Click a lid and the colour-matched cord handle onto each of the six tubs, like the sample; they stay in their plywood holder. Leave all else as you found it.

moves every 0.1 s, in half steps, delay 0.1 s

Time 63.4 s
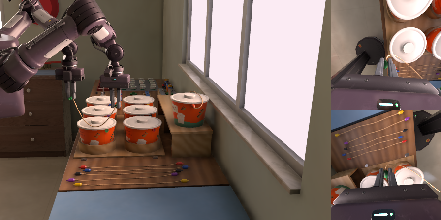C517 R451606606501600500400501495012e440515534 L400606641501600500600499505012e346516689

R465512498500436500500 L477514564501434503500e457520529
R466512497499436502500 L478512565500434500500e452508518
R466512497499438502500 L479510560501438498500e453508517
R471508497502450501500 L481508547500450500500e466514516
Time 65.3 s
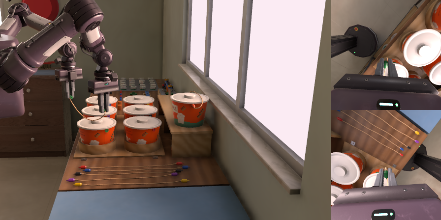C517 R441610606500600500425500434012e439512535 L394610659500600500576500565012e332521696

R497514501 L501514496501498498500
R497530505 L506530494
R501550513 L516548494
R506560521501498498500 L524560497500498500500
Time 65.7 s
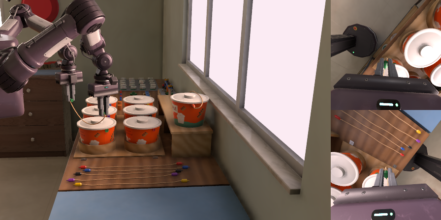C517 R441615607500600500425500434012e440514536 L395615659501600500575500566012e334522696

R512556529 L533556505
R519544537 L539544514e543512493
R521536538500500500500 L539536517
R519534532 L536534514
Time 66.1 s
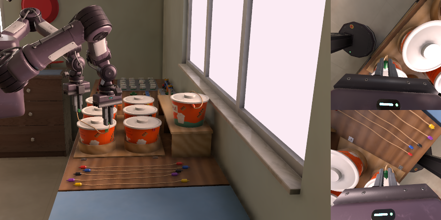C517 R444626614500600500425500434012e443520546 L403626661500600500575500567012e344526696

R510534521 L522536507
R501536510e504520527 L510536499e524528504
R497532505 L504530493e521532504
R492526504 L504524493e517528504
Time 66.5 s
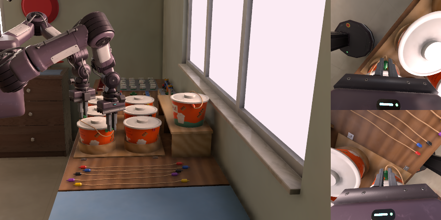C517 R446635619500600500425500434012e444526554 L408635662500600500575500567012e351532696

L502514494
R498502499
hold
hold
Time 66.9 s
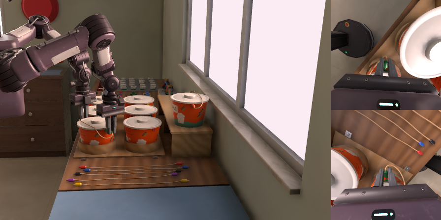C517 R446637619500600500425500434012e444527555 L408637662500600500575500567012e352534696

hold
hold
hold
R501498496
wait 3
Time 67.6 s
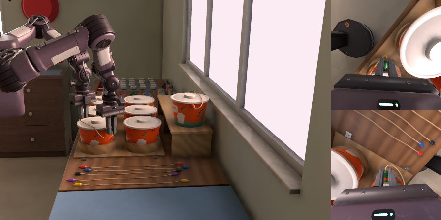C517 R446637619500600500425500434012e444527555 L408637662500600500575500567012e352534696

R493500503 L499498497
R491500506 L503498495
R492500504 L503500495
R496500502 L501500496
R497498501 L501498496
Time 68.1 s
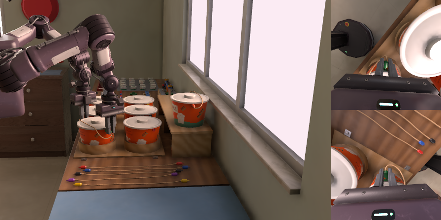C517 R445637620500600500425500434012e444528556 L409637661500600500575500567012e352534696

R497498501 L501498496
hold
hold
hold
R499498494 L501498496
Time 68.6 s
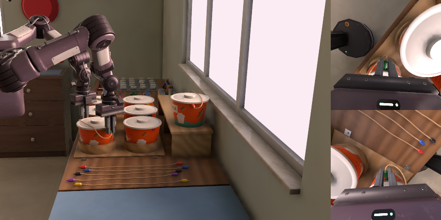C517 R445637620500600500425500434012e444528556 L409637661500600500574500567012e353534695

R501498491
hold
hold
hold
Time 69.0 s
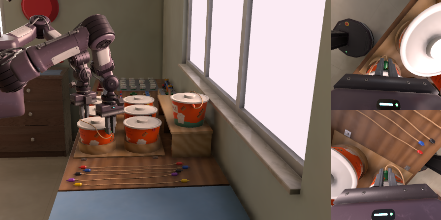C517 R445637620500600500425500434012e444528555 L409637661500600500575500567012e353534695

hold
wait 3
R497500498
R496500499
hold
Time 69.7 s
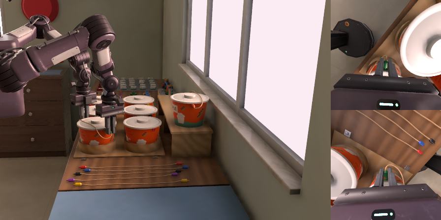C517 R445638620500600500425500434012e444528555 L409637661500600500575500567012e353534695

R497498501
hold
hold
hold
R494498501 L503498492
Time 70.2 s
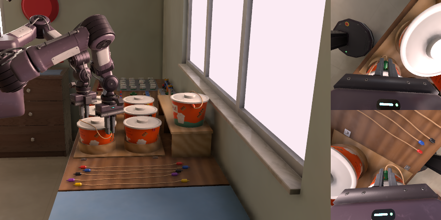C517 R444637620500600500425500434012e444528556 L409637661500600500575500567012e353534695

R490498508 L506498487
R484498516503498502500 L515496481498502496500
R477496523507496504500 L521492476494502494500
R477494523 L521492476493502493500
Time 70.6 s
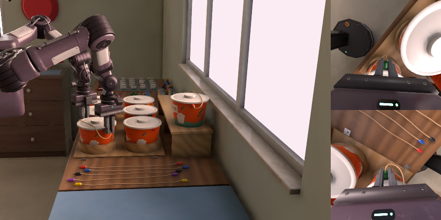C517 R443637621500600500425500433012e444528557 L410637660500600501575499567012e354534695

R483494515 L516494479494502494500
R490496508505498503500 L509496487498500496500
R496500499503500502500 L500498493499500497500
R497500498502500501500 L498500496498500499500
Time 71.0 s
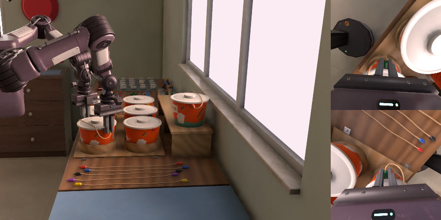C517 R443637622501600500425500433012e444528557 L411637659500600501575499567012e355534694

hold
hold
hold
R498498499500500500510 L499498497500500500510
R498498499500500500508 L499498497500500500508
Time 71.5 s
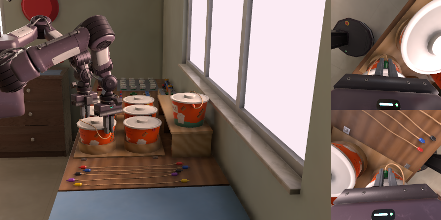C517 R443637621500600500425500434012e444528557 L411637659500600500575500566012e355534695

hold
hold
hold
hold
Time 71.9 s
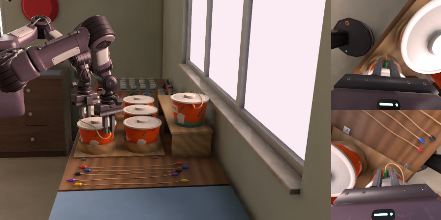C517 R443637622500600500425500433020e444528557 L411637659500600500575500566020e355534695

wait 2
R501482496 L498482499
R502460494e491476492 L496460499
R504440493500502500500e487464484 L494440498501502498500
R509432489500508500500 L494432494501508498500
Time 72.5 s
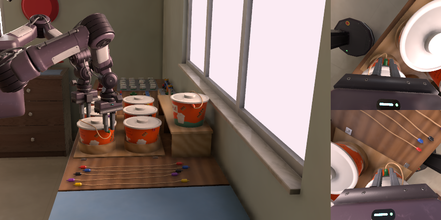C517 R443633621500600500425500434020e443525556 L411633659500600500575500566020e353532695

R533446486502530501500 L502446468500528500500
R560468482503552502500 L510470442502550501500e534472470
R574488479503560502500 L517488427502562501500e547476462
R575496478503564502500 L518496423500564500500e548480460
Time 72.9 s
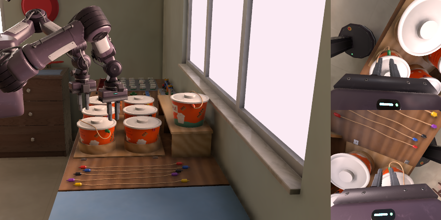C517 R453621619500600502410501457020e444522547 L411622651501600500590499544020e356525689

R571498480504564501500 L514496425500564500500
R569496479504564501500 L511496426500564500500
R569496479504564501500 L510498427500564500500
R573496481504564498500e509518494 L513496427500564500500
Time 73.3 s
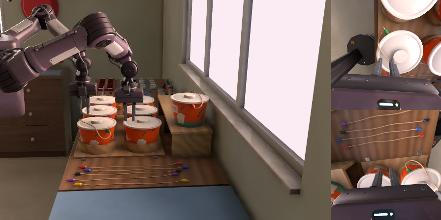C517 R467621614500600505400500499020e446526543 L415621636501600500600499502020e364522682

R573496481504564498500e507516500 L513496427500564500500
R572496483504564498500e507518500 L513496427500564500500
R571496480504564498500 L513496427500564500500
R571496480502564497500 L512498428500564500500
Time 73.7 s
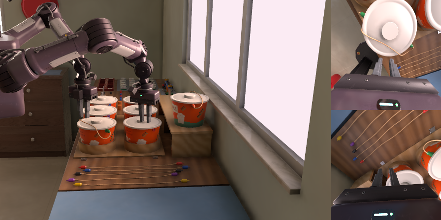C517 R486621610504600507415499552020e449531541 L418621618500600500586500448020e375519668

R573496481503564495500 L512498428498564499500e528488440
R570496482503564495500 L512496428498564499500
R571500480502564497500 L512500428500562500500
R568510481501562496500 L511512430500562500500
